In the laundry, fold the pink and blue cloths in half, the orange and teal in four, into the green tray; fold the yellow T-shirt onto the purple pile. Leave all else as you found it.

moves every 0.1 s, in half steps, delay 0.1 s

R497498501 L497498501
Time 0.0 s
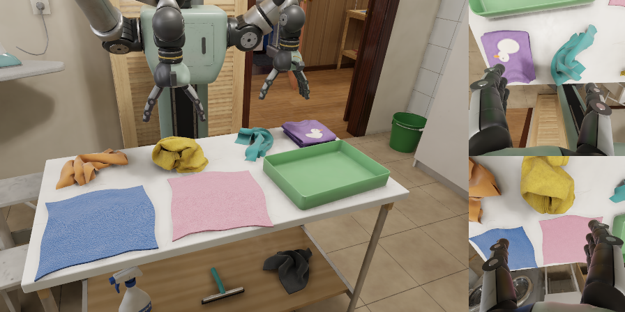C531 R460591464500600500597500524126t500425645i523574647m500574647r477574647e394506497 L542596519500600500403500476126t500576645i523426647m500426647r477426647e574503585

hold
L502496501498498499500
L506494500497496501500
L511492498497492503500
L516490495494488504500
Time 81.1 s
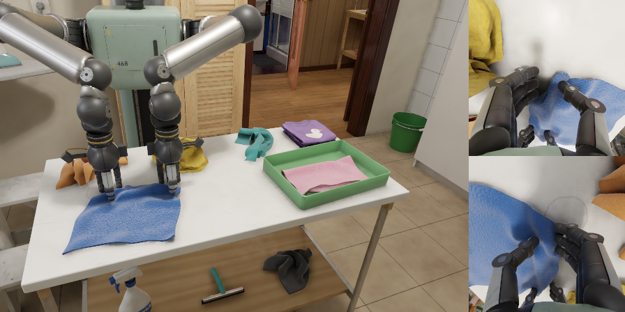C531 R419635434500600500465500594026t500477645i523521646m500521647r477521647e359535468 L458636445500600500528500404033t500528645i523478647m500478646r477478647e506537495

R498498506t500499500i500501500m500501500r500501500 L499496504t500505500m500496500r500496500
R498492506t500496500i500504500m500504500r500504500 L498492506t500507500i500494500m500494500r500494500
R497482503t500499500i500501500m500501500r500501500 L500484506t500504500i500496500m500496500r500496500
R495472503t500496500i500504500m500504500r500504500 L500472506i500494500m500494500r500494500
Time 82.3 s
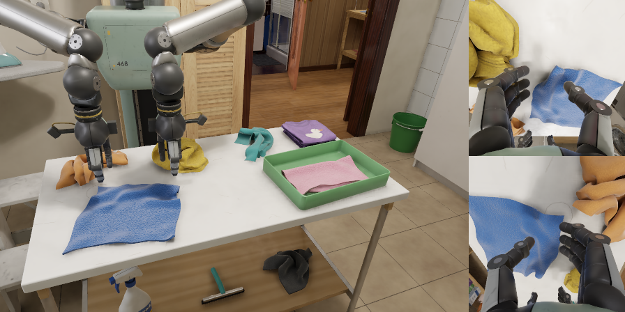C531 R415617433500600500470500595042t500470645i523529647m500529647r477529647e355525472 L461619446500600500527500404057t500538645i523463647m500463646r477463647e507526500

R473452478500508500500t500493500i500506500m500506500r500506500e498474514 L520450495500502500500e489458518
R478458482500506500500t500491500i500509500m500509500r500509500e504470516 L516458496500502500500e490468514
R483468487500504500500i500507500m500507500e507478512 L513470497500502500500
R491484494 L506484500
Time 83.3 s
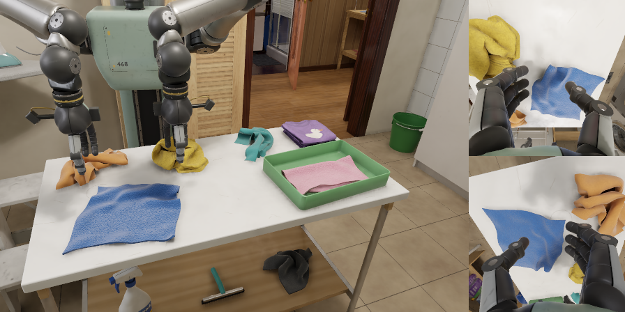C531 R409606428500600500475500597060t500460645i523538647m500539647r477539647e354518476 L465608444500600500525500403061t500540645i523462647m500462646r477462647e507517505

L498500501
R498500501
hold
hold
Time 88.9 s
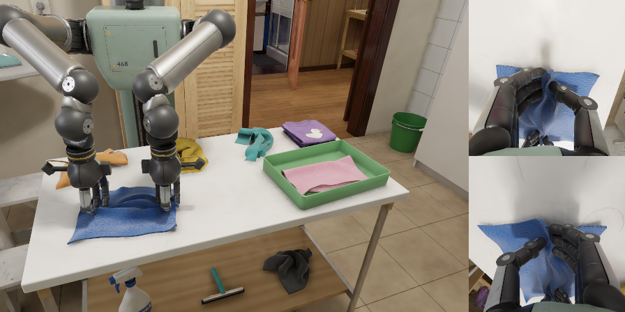C531 R414635416500600499489501599007t500490641i523513644m500515645r477514645e365538467 L460637423500600500511500401008t500511642i523488645m500485645r477487644e488540489

Rr500496499 Lt500494498i500502500
Ri500497499m500495499 Lm500505499
Rt500504499 Li500502500
Li500502500r500503500
Rt500505499 Lm500505499
Rm500495499 Lt500493498i500502500
Lr500503499
Rm500494498r500496499 Li500503499m500506498r500504499
Rt500505498i500497499
Rr500495499 Lt500492497
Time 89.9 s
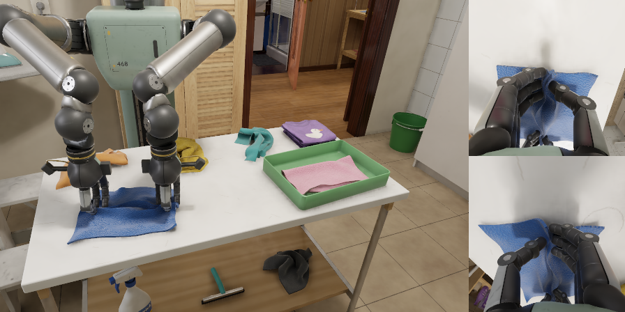C531 R414635416500600499489501599007t500491642i523512645m500515646r477513645e365538467 L460637423500600500511500401007t500511643i523491645m500486646r477489645e488540489

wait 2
R498498501 L499496502
R498492501i500497500 L499490502
R497480503 L499480502m500507498r500505499
R499470504t500506498 L499470504
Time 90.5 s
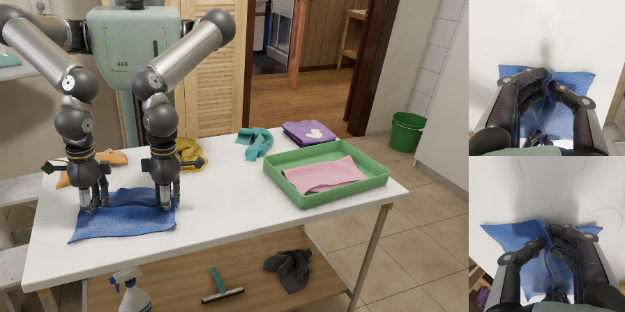C531 R414634416500600500489500599007t500490642i523511645m500515646r477512645e365538468 L460636422500600500511500401006t500510643i523491645m500486646r477488645e488539489

R501464504i500497499m500494498 L499464504500498500500i500503499
R501462504 L499462504
R501458502498498499500t500506498m500493499 L501460504
R501458502 L501458504498500499500t500492497
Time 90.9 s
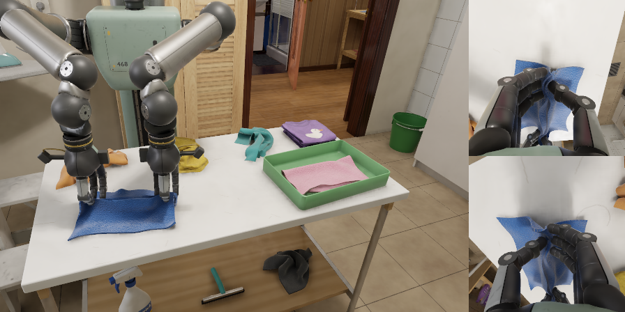C531 R414626416500600499489501599005t500491642i523509645m500514646r477511645e365534469 L460628423500600500511500401006t500510643i523492645m500486646r477490646e488535490

R501454502498500499500r500496499 L501452504496498499500
R503452503496500499500t500507497i500498500m500493498 L501452504496498499500
R503450503 L503448505496500501500m500508498r500505499
R503448503496500501500i500498500e509470515 L502448507496500499500
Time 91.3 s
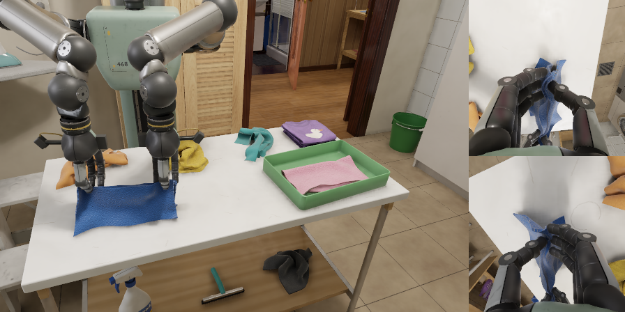C531 R415616416500600497488503599005t500491643i523509645m500514646r477510645e364528471 L460618423501600497512497401006t500510643i523492645m500486646r477490646e489529493

R503448503496498501500i500498499 L503450505
R503448503496498499500m500493498r500496499 L503448505496498499500t500491496
R503452503i500498499 L505450505i500503500
R504452501496498499500t500508497 L505452505496498501500
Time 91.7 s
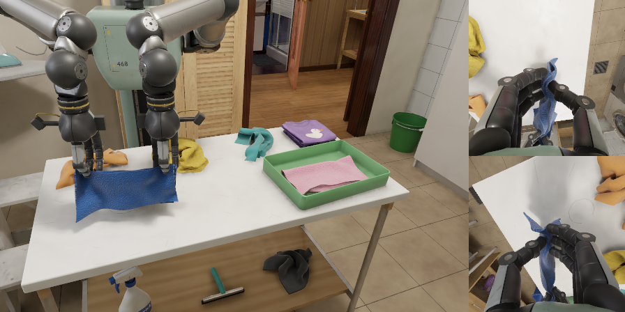C531 R416605416501600494487506599005t500491643i523508645m500513647r477509645e364521474 L461607423501600494513494401006t500510643i523492645m500486647r477491646e490523496

R508452502 L507452506
R508452502496498501500 L509452506498498499500m500508497r500505498
R506462502i500498500m500492498 L505462503498498499500
R504472501 L503474503498498499500e490484508
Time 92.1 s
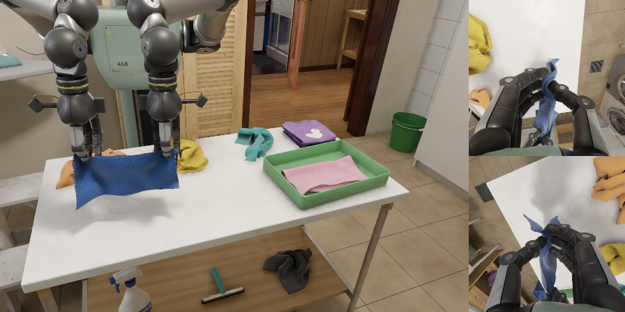C531 R417595416501600491486509599005t500491643i523508645m500514647r477509645e366516477 L462596424501600492514492401006t500510643i523493645m500486647r477491646e491518499

R502486501m500492497 L501486502
Rt500509496i500497499m500492497r500496499
hold
hold
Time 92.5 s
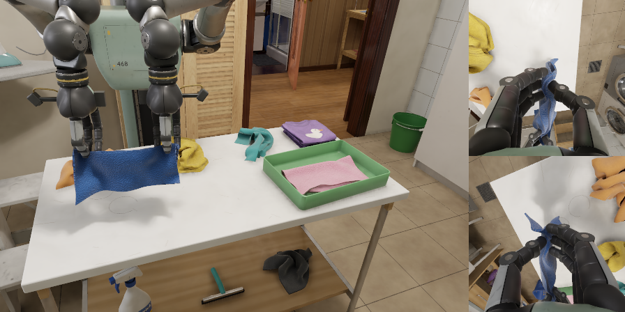C531 R418592416501600492486509599005t500491643i523507645m500513647r477509645e367515478 L463594424501600492515491401006t500510643i523493645m500487646r477491646e490515500

R499498504498500499500 L501498504
hold
L499498504498500499500
hold
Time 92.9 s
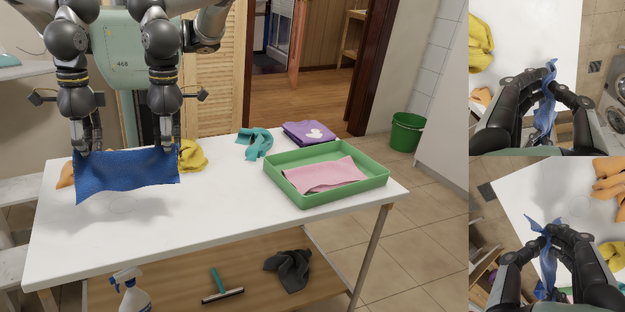C531 R418592416501600491486509599005t500491643i523507645m500513647r477509646e367515478 L463594424502600492515491401006t500510643i523493645m500487646r477491646e490515500

hold
hold
hold
hold
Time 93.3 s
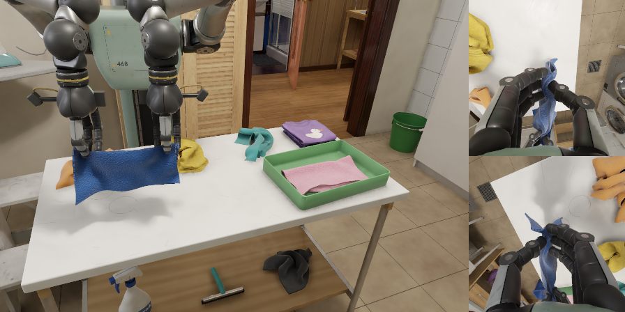C531 R418592416501600491486509599005t500491643i523507645m500513647r477509646e367515478 L463594424502600491515491401006t500510643i523493645m500487646r477491646e490515501

hold
hold
hold
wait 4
B500504502
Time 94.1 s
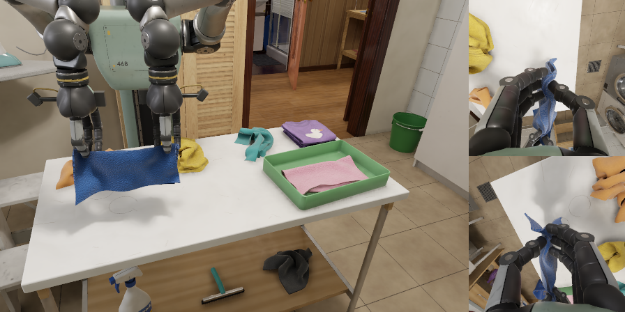C531 R418592416501600491486509599005t500491643i523507645m500513647r477509646e367515478 L463594424502600491515491402006t500510643i523493645m500487646r477491646e490515501

B499513504
B497523507
B496533511
B496542515
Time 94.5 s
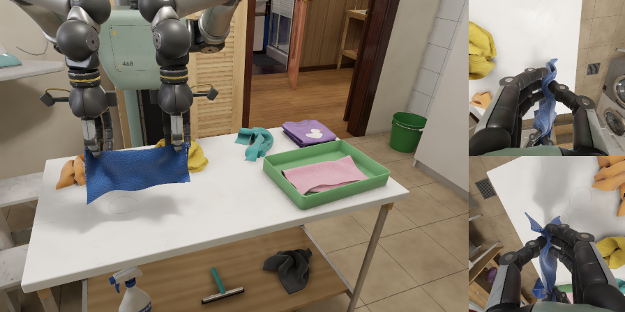C531 R424593417502600491485509598005t500491643i523507645m500513647r477509646e373515479 L468594426502600491516491402006t500510643i523493645m500487646r477491646e496515503

B495549517
B494555519
B493559520
R501498504 B492563522
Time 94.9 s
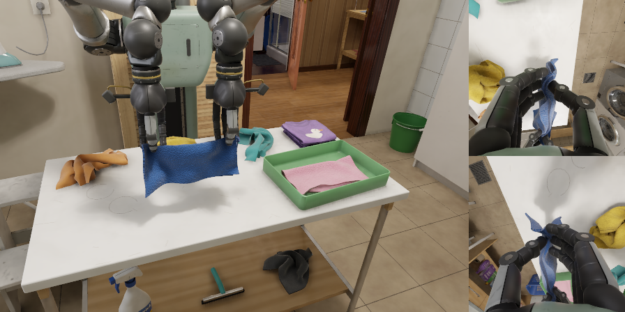C531 R458593426502600491479509597005t500491643i523507645m500513647r477509646e399515483 L502594437502600491522491403006t500510643i523493645m500487646r477491646e521515514

B492566523
B492568524
Li500502499 B492566523
B493564522
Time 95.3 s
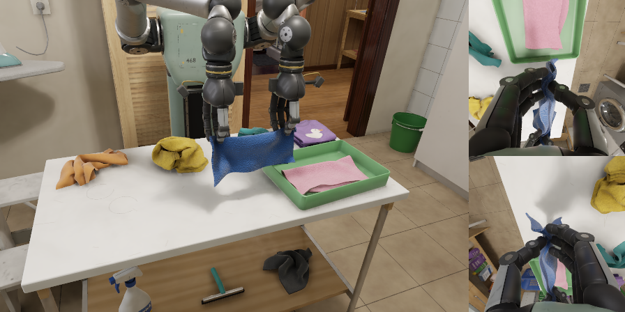C531 R497593439502600491472509596005t500491643i523507645m500513647r477509646e433515492 L540594453503600491528491405006t500510643i523493645m500487646r477491646e552515530

B493560521
B494554519
B495548517
B496540514
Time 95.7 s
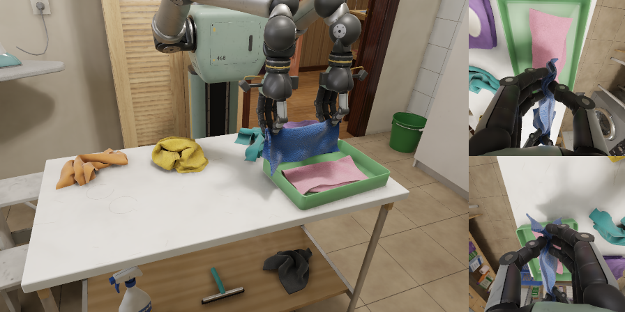C531 R530592452503600491466509594005t500491643i523507645m500513647r477509646e464515501 L572594469503600491534491407006t500510643i523493645m500487646r477491646e581515548

B496531510
B498522507
B499512504
hold
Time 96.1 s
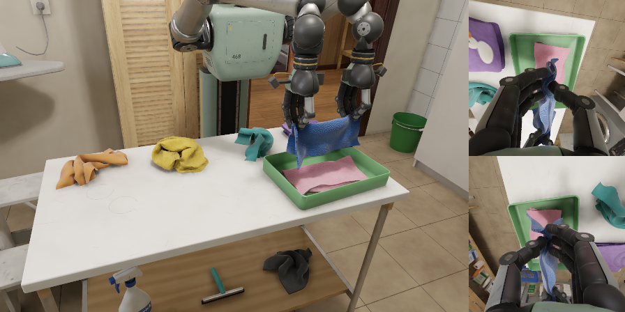C531 R546592459503600491463509593005t500491643i523507645m500513647r477509646e480515507 L587594477503600491537491408006t500510643i523493645m500487646r477491646e595515558

hold
hold
hold
hold
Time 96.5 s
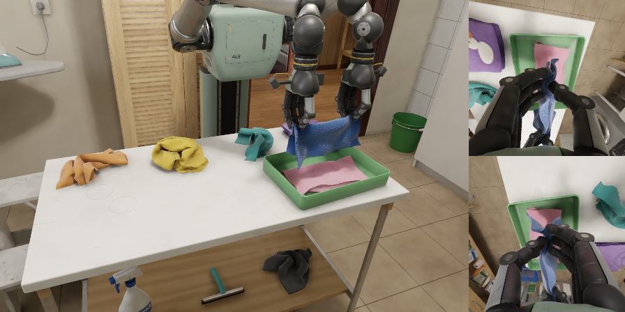C531 R545593459503600491463509593005t500491643i523507645m500513647r477509646e481515508 L587594477504600492537491408006t500510643i523493645m500487646r477491646e597515558

hold
hold
hold
R506498489496500498500 L507498490496500498500
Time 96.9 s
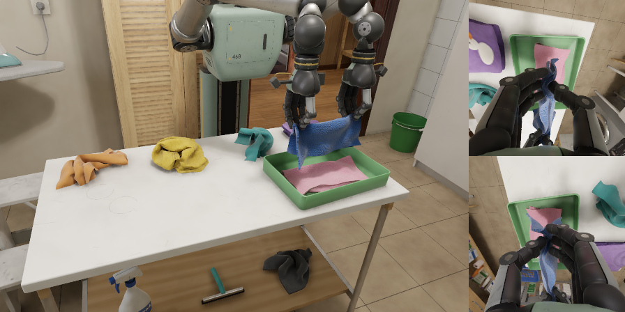C531 R546593459503600491463509593005t500491643i523507645m500513647r477509646e482515508 L587594477504600492537491408006t500510643i523493645m500487646r477491646e597515558

R516500475493498496500 L518500475493498496500
R524502459490498497500 L528502461490498497500
R528504447487498495500 L532504449487498495500
R531504446485496494500 L534504446485498494500
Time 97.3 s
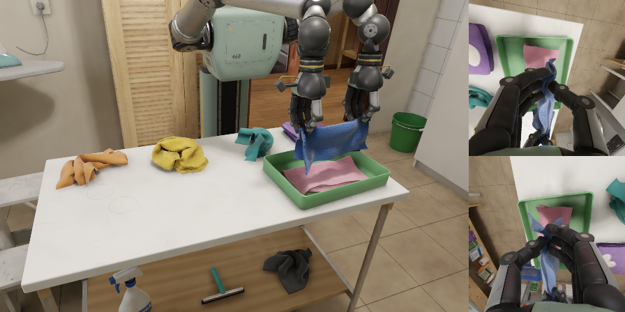C531 R549593453505599487463514592005t500491643i523507645m500513647r477509646e486517508 L591594472505599487537486408006t500510643i523493645m500487646r477491646e595517557

R528504447485496494500 L533504447486496492500
R527506449486496492500 L531504451486496492500
R526506448486498492500m500492497 L528506452483498493500m500508498
R527508446485498494500 L527508449485498494500
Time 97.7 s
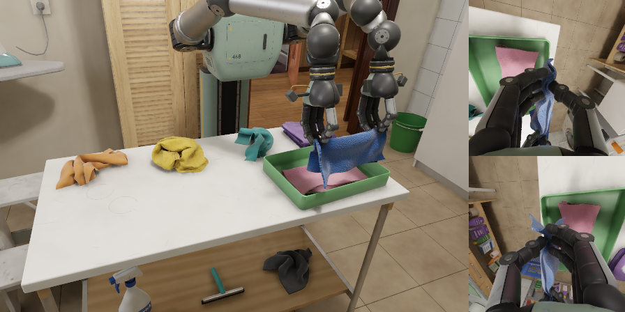C531 R557594439511597476461526588005t500491643i523507645m500513647r477509646e492522508 L599596458511597476538474411006t500510644i523493645m500487646r477491646e592522552

R526510448485498494500e541552499 L527510449485498494500e475548466
R525512445486500492500 L525512445486500492500
R522514446486500492500 L524514447486500492500
R517516459485500494500 L517516459485500494500
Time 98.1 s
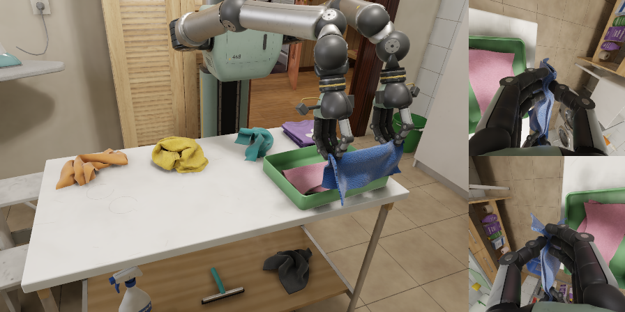C531 R563597426515593467462536585005t500490644i523507645m500513647r477509646e501532509 L605599445515593467537463415006t500511644i523494645m500487647r477491646e588530546

R511520474487500495500 L513520475487500495500
R506528489491500495500 L507528490
R498538499 L503538499496498498500
R495542504 L498542504e506532492
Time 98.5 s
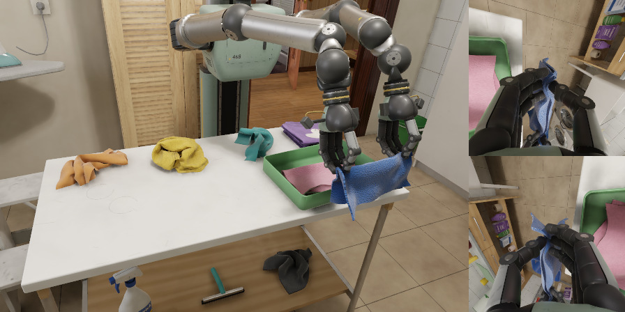C531 R566603420518590460464544582005t500490644i523506645m500513646r477508646e503538508 L608604439517590460536457418006t500511644i523494645m500487647r477492645e587536544

R494540506500500500500 L499542506500500500500t500490495e506534492
R491530516502500501500 L496530516502500501500
R487520529504500502500e484508487 L488518530504500502500
R478512541505500503500 L482510542504500502500
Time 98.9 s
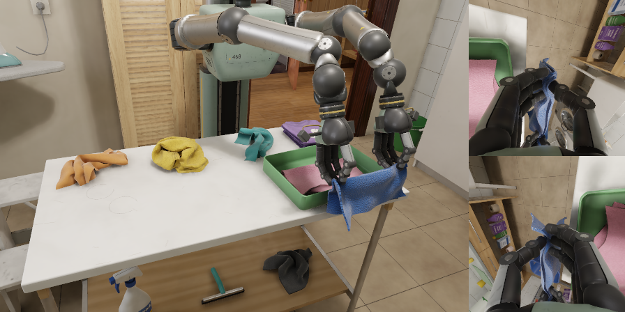C531 R565611422517590461463543583005t500490644i523506645m500513646r477508646e500540505 L607613440517590461537457417006t500511644i523494645m500487647r477492645e591540544

R474512549505500503500 L478510549504500502500
R475508550504500502500 L478510549506500501500
R477508547504500502500 L480508546506500501500
R479508543506500501500 L481508544505500503500
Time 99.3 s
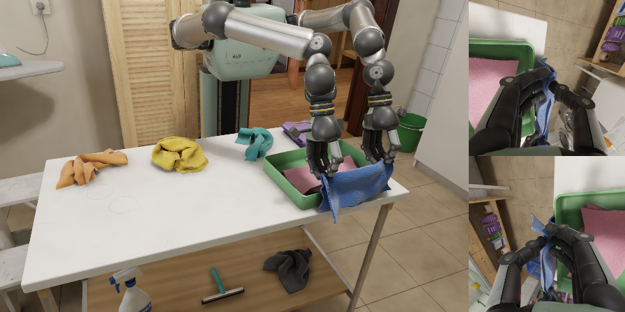C531 R560614432516592464463540584005t500490644i523506645m500513646r477508646e489536500 L603615450516592464537461416006t500511644i523494645m500487647r477492645e600536549

R480508541506500501500 L484508543505500503500
R479506543505500503500 L482506542
R480506541 L482506542504500502500
R481506540504500502500 L483506541505500503500
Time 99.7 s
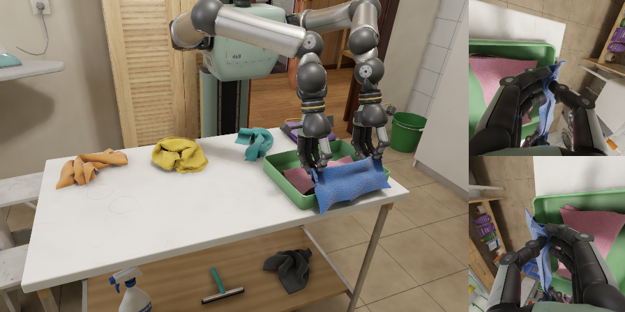C531 R557615440515593467462536585005t500490644i523506645m500513647r477508646e482534498 L599617458515593466537463415006t500511644i523494645m500487647r477492645e606533554

R482508538505500503500 L484506539
R483508536505500503500 L485508537504500502500
R483508536504500502500 L484510534504500502500
R485508533504500502500 L486510531504500502500
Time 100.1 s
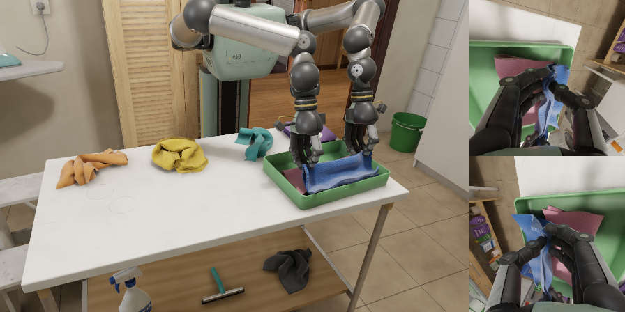C531 R553618449513594470461533586005t500491643i523506645m500513647r477508646e477533497 L595619468513594469538466414006t500511644i523494645m500487647r477492646e611533557

R487510529504500502500 L487510529504500500500
R488512527506500501500 L489512528506498501500
R488514523506500501500 L489514524505500503500
R490516519505500503500 L491516520505500503500
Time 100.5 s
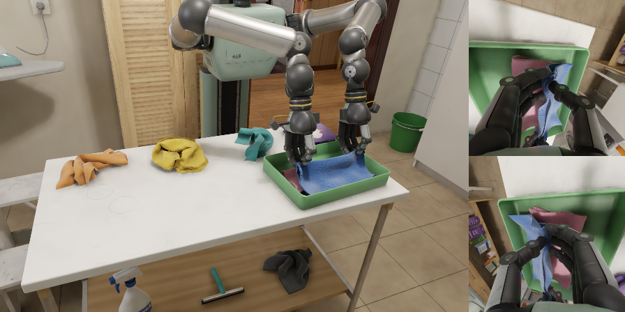C531 R550620455512595473461530587005t500491643i523506645m500513647r477508646e474533496 L593622473513595472539470413006t500511644i523494645m500487647r477492646e613533559

R492516519505500503500 L492516519505500503500m500508497
R492514514504500502500 L495514513504500502500
R495510509502500501500 L495510509504500502500
R497504505502500501500 L497504505
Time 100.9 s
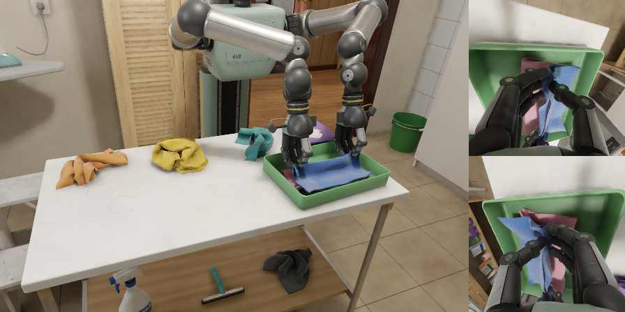C531 R549624458511596476461527588005t500491643i523506645m500513647r477508646e473535495 L591626477511596475539473412006t500510644i523494645m500487647r477492646e614535559

Lt500490496
hold
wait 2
R496500503 L498500504i500502499
R494504506 L496502507498500499500
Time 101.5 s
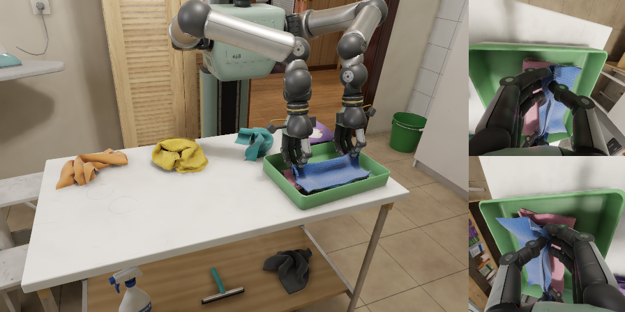C531 R549624458511597476461526588005t500491643i523506645m500513647r477508646e473535495 L591626477510597476539474412006t500510644i523494645m500487647r477491646e614535558

R495506509498500499500 L497506510
R494506511 L496506512498500499500
R493506512498500499500 L496508512496500498500
R493508512496500498500 L496508512e500500500
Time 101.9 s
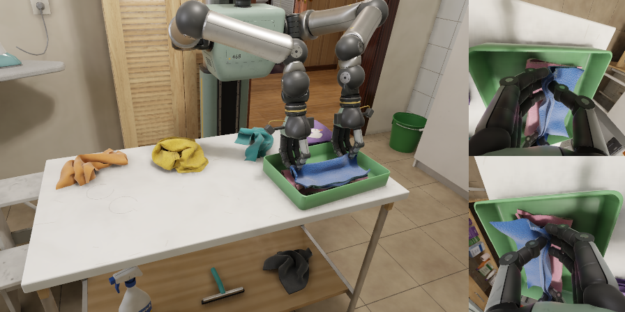C531 R548626460511596476461527588005t500491643i523506645m500513647r477508646e472535495 L590628478511596475539473412006t500510644i523494645m500487647r477491646e615535559

R494508511 L496508512
R494506511498500499500 L496506512498500499500
R494504508 L497504510
R496504507 L498502508498500499500
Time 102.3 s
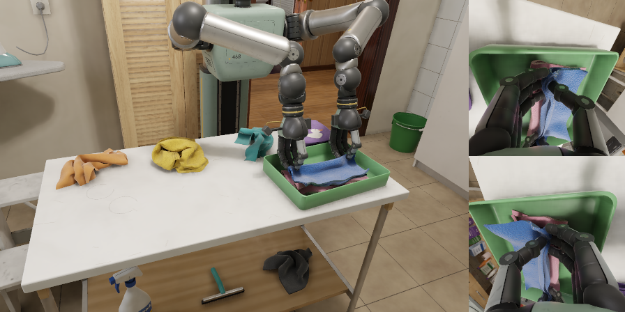C531 R547628462512596474461529587005t500491643i523506645m500513647r477508646e470536494 L590630481511596473539471412006t500510644i523494645m500487647r477491646e616535560

hold
L500500504
R497498501
hold
hold
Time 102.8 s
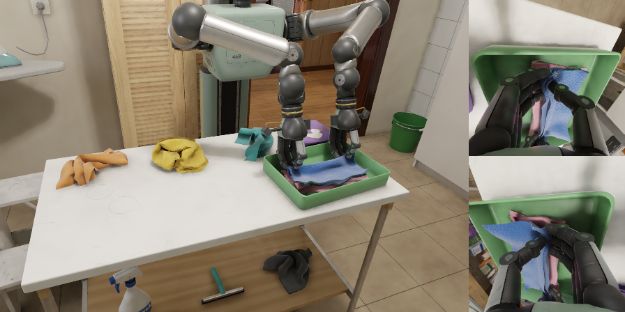C531 R547629462512596474461529587005t500491643i523506645m500513647r477508646e470537494 L589630481512596473538470412006t500510644i523494645m500487647r477491646e617536561

hold
Rt500509496
Rt500506498i500501500m500493498r500498499 Lt500493497i500500501m500507498r500503499
Rt500499500i500504501m500497499r500502500 Lt500500499i500496501m500503499r500499500
Rt500494501i500508502m500501500r500506501 Lt500506501i500492502m500499500r500494501
Rt500493501m500502499r500506501 Lt500506501i500492501m500499499r500494501
Rt500493501i500505501r500505501 Lt500506501m500498499r500495500
Rt500495501r500502500 Li500498500r500498500
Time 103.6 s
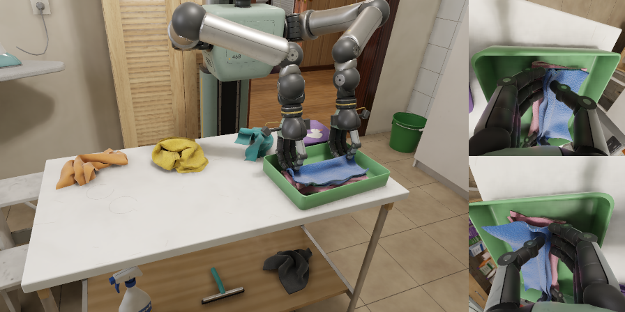C531 R546629462512596474461529587009t500487644i523512646m500514647r477512646e470537494 L590630481512596473538471413010t500513644i523489646m500486647r477488646e617536561

Rt500493501i500504500m500503500r500503500 Lt500504500i500497500m500497500r500497500
Rt500496500i500503500 Li500497500
Rt500499500
Rt500500499i500502500m500502500r500502500 Li500498500m500498500r500498500
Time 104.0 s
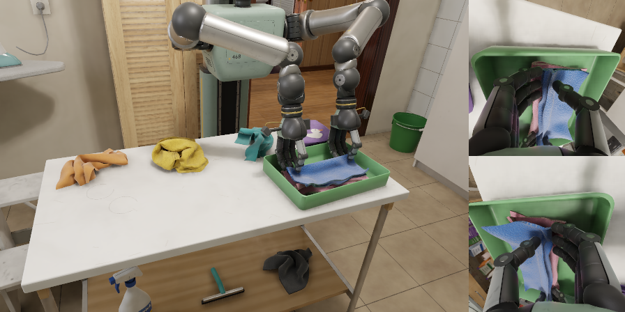C531 R546629462512596474461529587019t500480645i523517647m500517646r477517647e470537494 L590630481512596473538471413018t500519645i523484646m500483646r477483647e617536561

Rt500499500i500503500m500503500r500503500 Lt500503500i500497500m500497500r500497500
Rt500498500
hold
Ri500502500m500502500r500502500 Lt500502500i500498500m500498500r500498500
Rt500497500i500503500m500503500r500503500 Lt500503500i500497500m500497500r500497500
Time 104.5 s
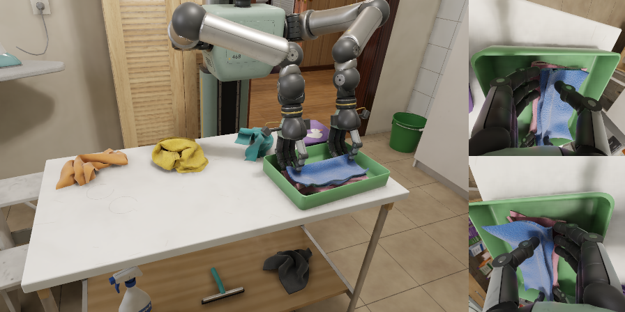C531 R546629462512596474461529587024t500478645i523520647m500520646r477520647e470536494 L590630481512596473538471413024t500522645i523480647m500480646r477480647e617535561

Rt500497500r500503500 Li500497500m500497500
hold
Lt500502500r500498500
R499496502t500497500i500503500m500503500r500504500 L499496502t500503500i500497500m500497500r500497500
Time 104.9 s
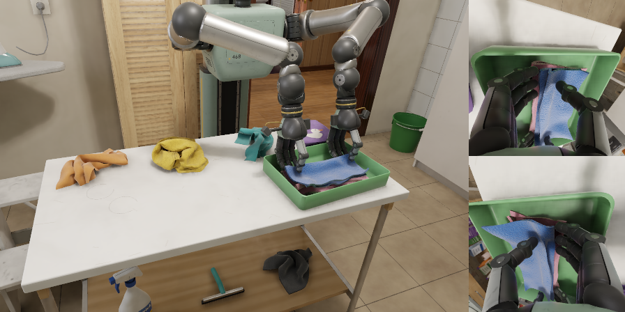C531 R546629462512596474461529587029t500476645i523523647m500522646r477522646e470536494 L590630481512596473538471413029t500524645i523477647m500477647r477477647e617535561

R498496504t500498500i500502500m500502500r500503500 L499494502502500501500t500502500i500498500m500498500r500498500
R497492505502500501500t500497500i500503500m500503500r500505500 L498490504t500503500i500497500m500497500r500497500
R496486507t500499500i500501500r500502500 L497486505504500502500t500502500r500499500
R495480509504500502500t500497500i500502500m500503500r500502500 L497480510t500502500i500498500m500498500r500498500
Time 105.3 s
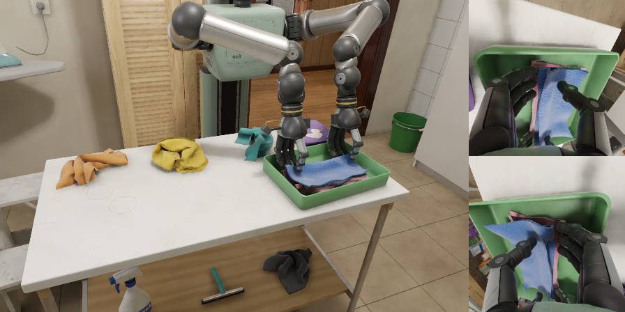C531 R546627462512596475461528588034t500473645i523525647m500525646r477526647e470536494 L589629481511596474539472412035t500527645i523475647m500475647r477475647e617535561

R493476510t500498500m500502500e503482506 L496476512504500500500
R493472510504500502500t500497500i500503500m500502500r500502500e503482506 L496472512504500500500t500502500i500498500m500498500r500498500
R493470510505500503500i500502500r500501500 L495470513505500503500
R491466509507500504500t500499500m500501500 L499466515507500504500
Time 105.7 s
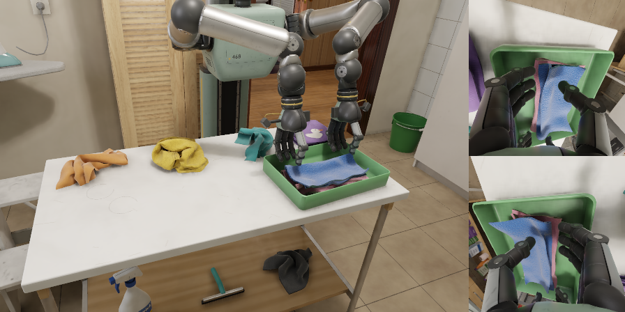C531 R545623464511597477460526588038t500471645i523527647m500527646r477527647e469532495 L589624483511597477539474411038t500528645i523473647m500473647r477473647e616532561

R487462507509500505500 L501462514509500505500
R481456506511500506500e501472512 L505456516511500506500
R477452506512502504500e499460518 L508452518511500506500e488466509
R473444504512500504500e498454521 L511444522512500504500e483454514
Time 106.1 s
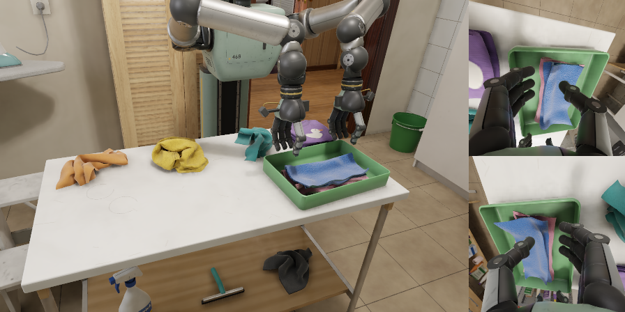C531 R542614466507599484460517590040t500470645i523528647m500528646r477528647e468528497 L590615487507599484540483410040t500529645i523472647m500472647r477472647e616528563

R470444505511500506500e499456522 L510442524510500503500e482454513
R474452502509500505500e501464519 L510450519507500504500e482458513
R481466501505500503500 L509466514505500503500e485472508
R490482502 L504482509504500502500e491490500
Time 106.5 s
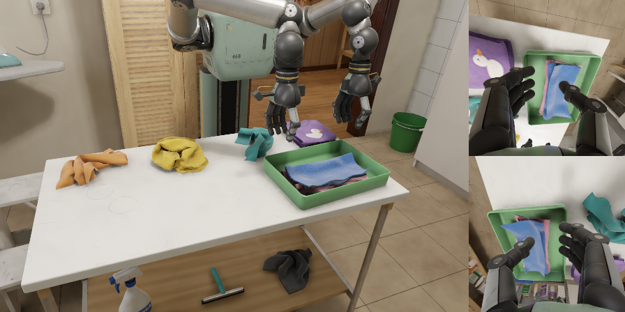C531 R536603466504600491459510591040t500470645i523528647m500528646r477528647e466518502 L592604491504599490540490409040t500529645i523472647m500472647r477472647e613518568

hold
R499498502
hold
R502500501 L500500500
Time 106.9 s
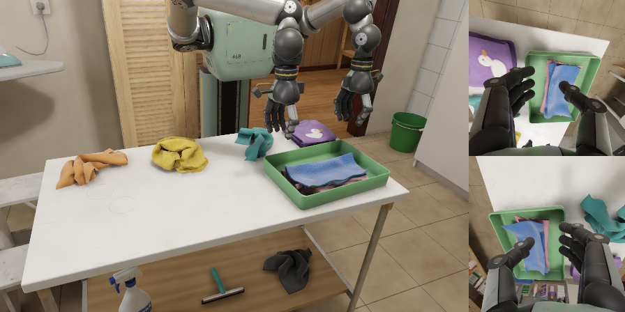C531 R536602466504600492460509591040t500470645i523528647m500528646r477528647e466516502 L593603492503600492540491409040t500529645i523472647m500472647r477472647e613516568

R509504491 L502504488
R519510478 L503510472
R531518464 L506518455
R537524456 L507524445
